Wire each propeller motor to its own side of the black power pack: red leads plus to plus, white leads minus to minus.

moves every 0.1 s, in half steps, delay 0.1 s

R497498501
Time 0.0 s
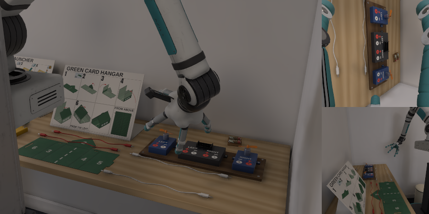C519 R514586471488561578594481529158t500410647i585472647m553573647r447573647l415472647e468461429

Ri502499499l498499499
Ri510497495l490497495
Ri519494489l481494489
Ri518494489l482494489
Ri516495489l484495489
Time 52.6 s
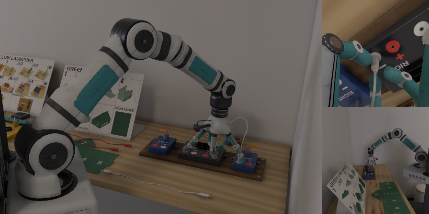C519 R553640529498600502537499593025t500479632i606466636m512517632r488517633l392465633e482531473

R499488497t500495500i504498496m504504500r497504500
R499474497501500498500t500491500i504498496m505507501r495507500
R499454497503500493500t500490502m506509502r493509502
R497434497509500484500t500491503m506508504r494508504
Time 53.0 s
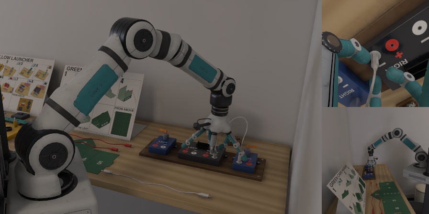C519 R553638529498600502537498593034t500474633i611464631m515520632r486520632l387464629e481529472

R496412494519502473500
R493400492526502463500
R489396491531500455500
R484400491535500452500
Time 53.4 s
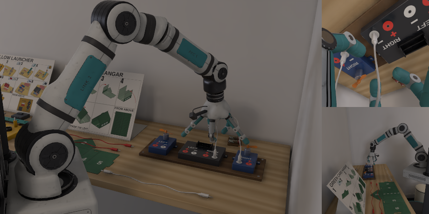C519 R553621529516598514536481591052t500466635i612463629m520528636r480528636l387464629e469517463

R468416488534500458500
R447438487531500466500
R418466487526498477500
R397488486519496487500t500502498m499499498r501499498
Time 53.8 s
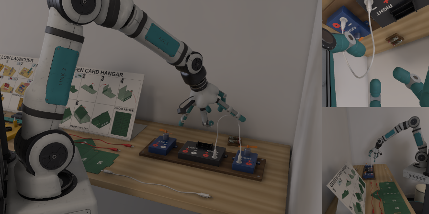C519 R547603527544582536525450583053t500465636i612463629m521528636r480528636l387464629e448506448

R386506490512496497500t500507497m497496496r503496496
R384518500507496503500t500510498m495493497r504494497
R392532519500496509500t500510499m494492498r506492498
R401544539491498516500m497495499r504495499
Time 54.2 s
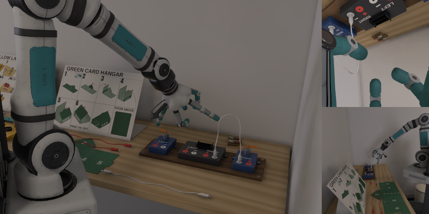C519 R524603526548575546520440577044t500471633i612463629m518525633r482525633l387464629e433503436

R414556560481498522500m497496499r503495499
R421562572475498526500t500502499m499499500r501498500
R424566580472498527500t500504498i499501501m499499499r501498499
R424566580472498529500t500501499i500500499m499500500r501499500
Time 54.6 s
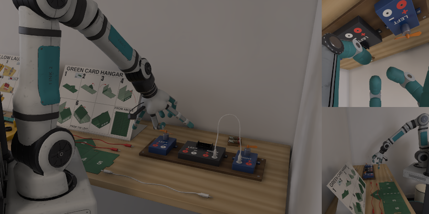C519 R504615538536585537526452584030t500478633i612463629m514519632r486519632l387464629e436504443

R424568580472498529500i500500499
R425566578472498529500t500503498i498501502m498497498r503497498l502500501
R428564575472500527500t500499501i501500499m500499501r501499501l500500499
R432560572475500526500m501500500r500499500l499500499
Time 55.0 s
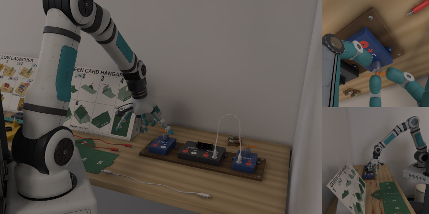C519 R488630554518597517533477592027t500480631i612464630m513519632r487518632l388464630e444510466

R441552561481498522500t500502499i499500501m499498499r501498499l501500501
R455540546485498518500t500499500i501499499m499499500r499500500l499500499
R474520523t500499501m499499501r500501501
R490504507498500504500
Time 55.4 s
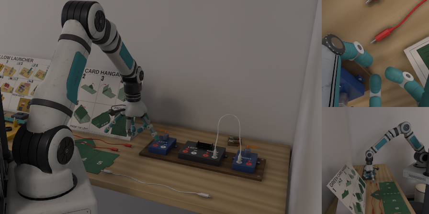C519 R475641567502600501535498594024t500481631i612464630m513517631r488516632l389464630e447521485

Rt500499501
hold
hold
hold
